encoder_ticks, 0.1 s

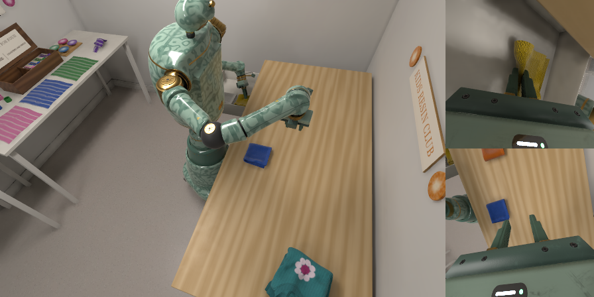R joints 94 40 -74 79 -115 111 100, 549 -195 1155, 3 34 -94, 100 -8 1, 40. L joints -29 16 34 82 99 -84 -27, 162 418 698, 38 -48 -79, -1 -86 51, 9. Torso joints 389. Base. Camera 562 -883 1894, -27 54 -80, 94 34 -8
3120,2499,1208,2951,735,3312,3181,40,1715,2234,2440,2977,3174,1096,1745,9,389,0,0,2048

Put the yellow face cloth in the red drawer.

3120,2499,1209,2951,735,3312,3181,40,1723,2239,2441,2954,3184,1093,1738,28,389,0,0,2048
